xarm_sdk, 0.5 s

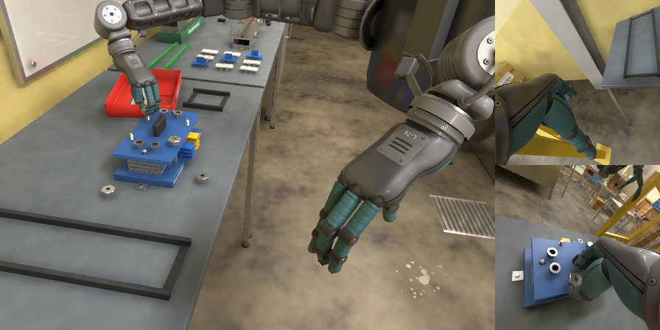R 527 -437 103, 0 0 -100, -19 98 0, 22, tips 15 28 124, 24 66 125, 6 64 125, -10 43 55. L 496 235 229, 0 0 -100, -100 0 0, 96, tips 15 12 123, 21 -106 124, 4 -106 125, -12 -107 122. Base. Camera 792 433 533, -46 -69 -56, -85 53 5
right.set_servo_cartesian([527.1, -437.1, 102.6, 179.8, -0.1, -168.9])
right.set_gripper_position(194)
right.move_thumb(14.6, 28.1, 124.2)
right.move_index(24.2, 65.7, 124.8)
right.move_middle(6.0, 64.2, 124.7)
right.move_ring(-10.5, 43.1, 55.4)
left.set_servo_cartesian([496.2, 235.0, 229.1, 180.0, 0.0, -90.0])
left.set_gripper_position(850)
left.move_thumb(15.1, 12.0, 123.1)
left.move_index(21.1, -105.7, 124.2)
left.move_middle(4.0, -106.2, 125.3)
left.move_ring(-12.5, -106.9, 121.5)
base.move(0.0, 0.0, 0.0)

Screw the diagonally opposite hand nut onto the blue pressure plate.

right.set_servo_cartesian([527.6, -437.9, 98.0, 179.8, -0.2, -168.9])
right.set_gripper_position(62)
right.move_thumb(15.9, 43.1, 120.3)
right.move_index(22.9, 58.3, 122.8)
right.move_middle(5.9, 57.6, 122.1)
right.move_ring(-10.4, 42.3, 55.9)
left.set_servo_cartesian([496.2, 234.8, 229.1, 180.0, 0.0, -90.0])
